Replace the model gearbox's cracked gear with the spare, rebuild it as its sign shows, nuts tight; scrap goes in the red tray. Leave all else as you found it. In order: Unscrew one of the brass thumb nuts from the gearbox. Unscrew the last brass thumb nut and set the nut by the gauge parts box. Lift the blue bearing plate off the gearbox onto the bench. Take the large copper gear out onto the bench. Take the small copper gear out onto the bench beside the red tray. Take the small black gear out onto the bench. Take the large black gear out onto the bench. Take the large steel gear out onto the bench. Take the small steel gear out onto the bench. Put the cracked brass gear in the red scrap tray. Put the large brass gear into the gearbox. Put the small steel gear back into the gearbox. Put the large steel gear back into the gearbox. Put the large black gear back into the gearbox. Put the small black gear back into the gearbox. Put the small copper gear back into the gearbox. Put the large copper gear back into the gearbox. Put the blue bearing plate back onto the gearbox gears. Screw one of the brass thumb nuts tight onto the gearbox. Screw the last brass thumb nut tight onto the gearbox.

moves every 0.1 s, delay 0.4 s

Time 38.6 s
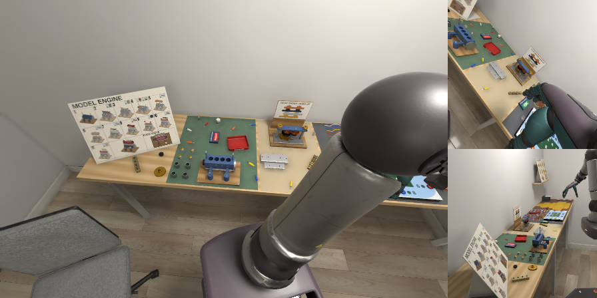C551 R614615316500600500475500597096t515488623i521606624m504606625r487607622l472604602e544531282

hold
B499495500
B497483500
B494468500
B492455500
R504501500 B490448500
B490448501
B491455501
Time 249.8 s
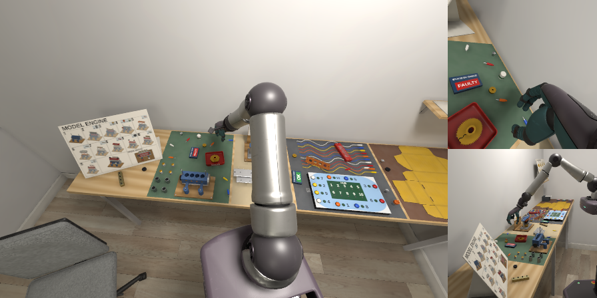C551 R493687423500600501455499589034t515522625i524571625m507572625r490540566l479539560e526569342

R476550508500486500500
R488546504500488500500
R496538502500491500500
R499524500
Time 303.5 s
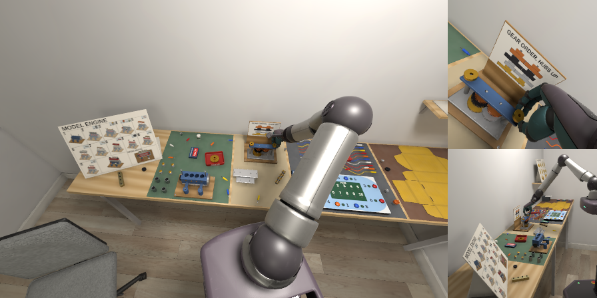C551 R572691411500600500502500600011t506534623i524562625m506559624r490540559l479540554e571570329

hold
Ri500499500
Rt503500500i500500501m500501500r500500502l500500502
Rt505500501i499501501m500501501r500501504
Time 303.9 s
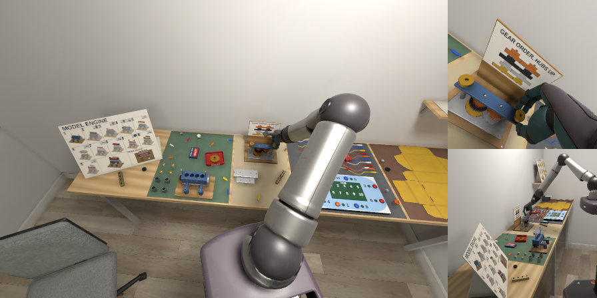C551 R572691411500600500509500600022t508528624i524565625m506565625r490540560l478540555e569569330

R499499500
Rr500500502l500500502
Rt502500500i500501500r500500502
hold
Rl501500501
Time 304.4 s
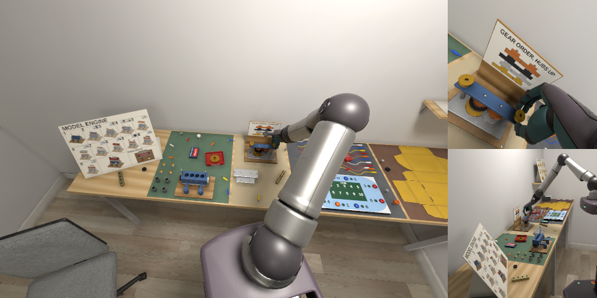C551 R572691411500600500509500600023t512527624i524565625m506566625r490540563l478540556e569569330

hold
R500499499500499500500t500497500i500503500m500503500
R500499499500483500500l500500501
R499500499501461500500e518512497
R500500499501442500500t501499500
R500500498501433500500t501504500i500496500m500496500
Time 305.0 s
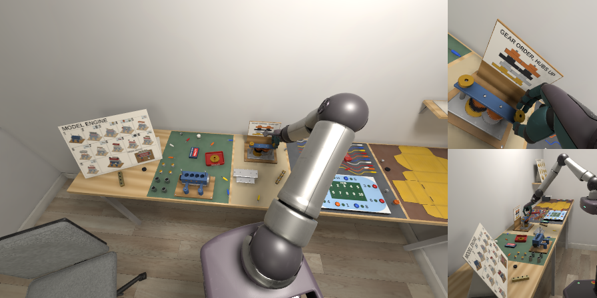C551 R571691411500600500509500600024t514527624i524566625m506566625r490540566l479539559e569569330

R501500497500447500500t501505500i500495500m500495500
R501500496500468500500t500501500i500495500m500495500
Rt499499500i500495500m500495500
R500499498500495500500i500495500m500495500
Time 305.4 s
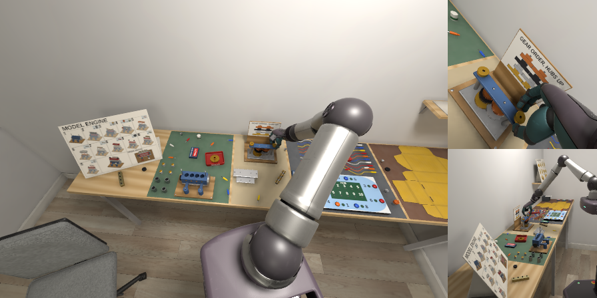C551 R571691412500600500468500595030t515525624i524569625m506569625r490540566l479539559e573571330

Ri500495500m500495500
R500500498500501500500t500504499i500498499m500499499
R500500498500518500500t501512497i499495498m500496497r500500499l500500499
R500500499500539500500t502521494i498491496m499491495r500500497l500500497
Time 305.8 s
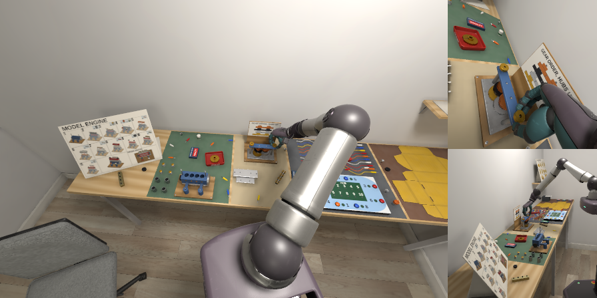C551 R571691411500600500436500577022t515526625i524562626m506562625r490540566l479539559e576577331

R500499499500558500500t503527490i497486495m499487494l501500497
R500499499500566500500t503523492i498489496m499489495
R501498498500553500500t502509498i500497499m500495498r500500501l500500501
R502497497500533499500t502499500i501504501m500501500r500500502
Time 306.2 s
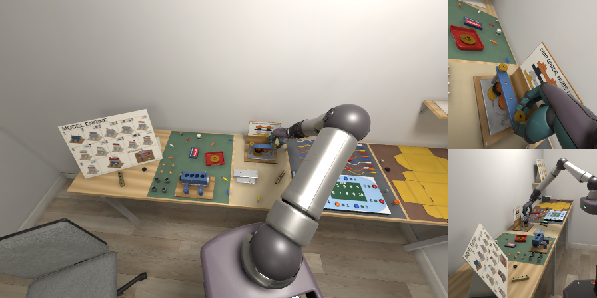C551 R571691411500600500442500582018t515528624i524560625m507561625r490540565l478539559e576577331

Rt504497500i500506501m500501500
Rt503497500l500500501
hold
Rt500502500
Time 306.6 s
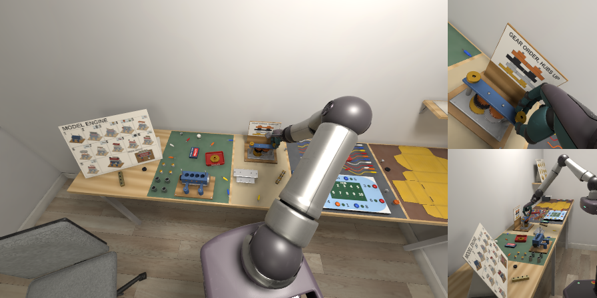C551 R571691412499600500502500600016t511529624i524558624m506562625r490540564l479539557e572570330

hold
Ri500498499
hold
Rt500498500i500501499m500503499
Rt500494500i500509500m500510499
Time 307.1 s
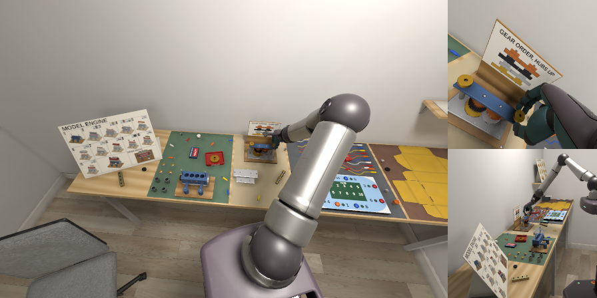C551 R572691411500600500510500600022t514526624i524564625m506563625r490540565l478539558e570569330

R499499499500501500500t500497500i500508500m500507500r500500501l500500501
R499491499t501486501i500516501m500515501
R499481499500500500500t501485501i500514501m500514501
R500468498
R500458496
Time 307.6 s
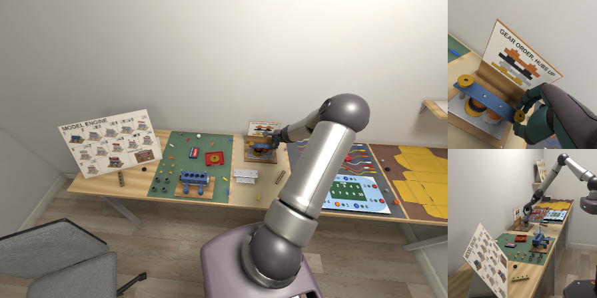C551 R572691411500600500510500600026t514526624i524566625m506567624r490540565l478539558e570569330

R502450489
R504446479
R508454464
R511468451
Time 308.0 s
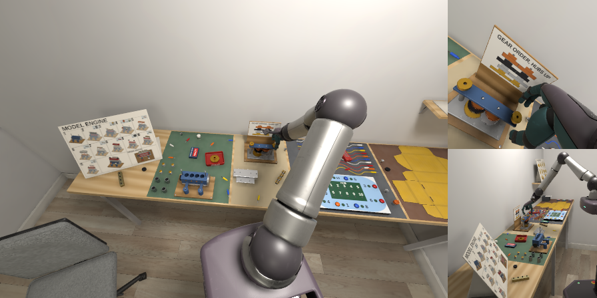C551 R572686411500600500510500600057t515511625i524583626m506583625r490540566l478539559e565565329

R513483442e521475453
R514492441e531482452
R512497446e532488455
R510499455e529493460
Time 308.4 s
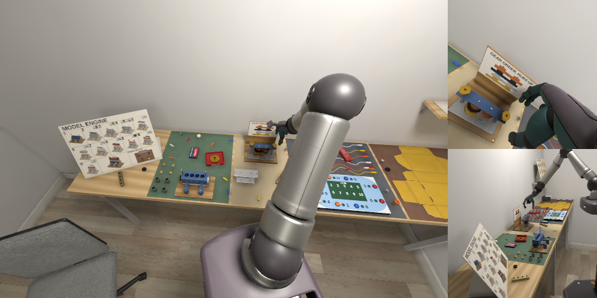C551 R573670406500600500510500600060t515509625i524584626m506584625r490540566l478539559e555552323

R506500469e519497472
R503499483e510498485
Re503499495
hold
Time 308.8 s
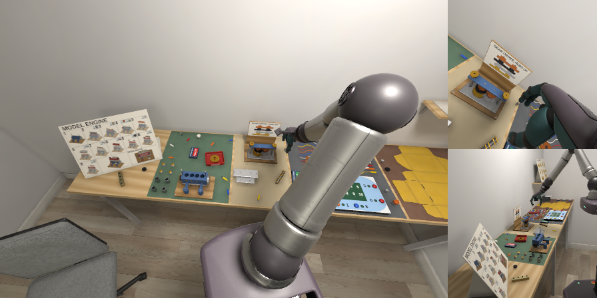C551 R577666388500600500510500599060t515509625i524584626m506584625r490540566l478539559e563546307

R500500498
hold
hold
hold
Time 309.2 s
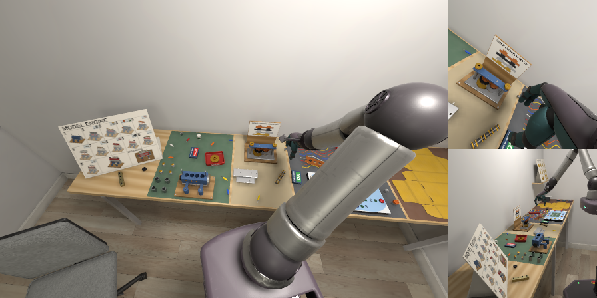C551 R579666381500600500510500600060t515509625i524584626m506584625r490540566l478539559e568545300

hold
hold
hold
hold
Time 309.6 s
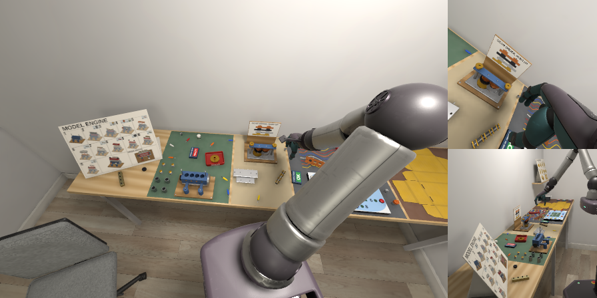C551 R579666381500600500510500600060t515509625i524584626m506584625r490540566l478539559e568545300

hold
hold
hold
hold
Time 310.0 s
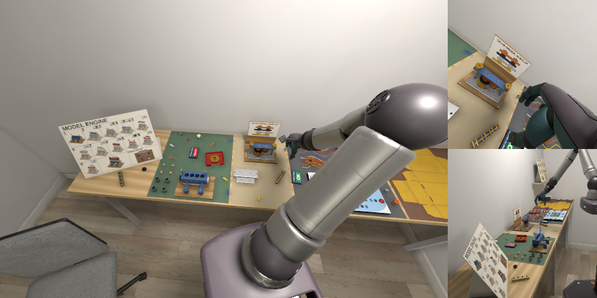C551 R579666381500600500510500600060t515509625i524584626m506584625r490540566l478539559e568545300

done
